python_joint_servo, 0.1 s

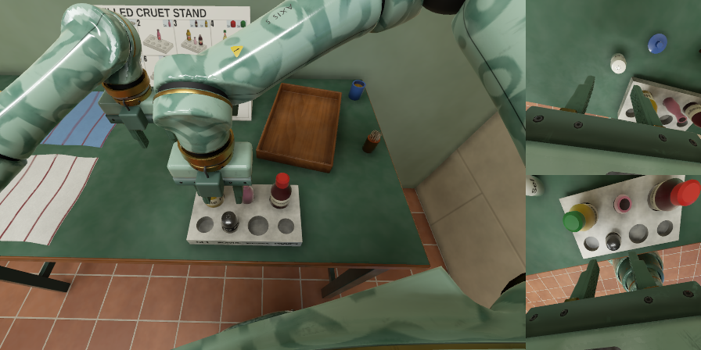R joints 116 11 -109 115 -104 82 -89, 360 -1 963, 0 0 -100, -26 -96 0, 46. L joints 77 20 -61 86 120 -139 95, 533 109 955, 0 0 -100, -25 -97 0, 56. Torso joints 305. Base. Head -15 56. Camera 148 -18 1329, 54 -14 -83, -26 -97 0
right.servo_j([2.019, 0.193, -1.895, 2.000, -1.815, 1.438, -1.559])
right.gripper.move(0.046)
left.servo_j([1.338, 0.354, -1.067, 1.501, 2.093, -2.418, 1.663])
left.gripper.move(0.056)
torso.move(0.305)
base.move(0.000, 0.000, 0.000)
head.move(-0.262, 0.977)

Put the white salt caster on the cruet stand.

right.servo_j([2.019, 0.200, -1.896, 2.004, -1.816, 1.438, -1.553])
left.servo_j([1.337, 0.353, -1.067, 1.499, 2.091, -2.417, 1.661])
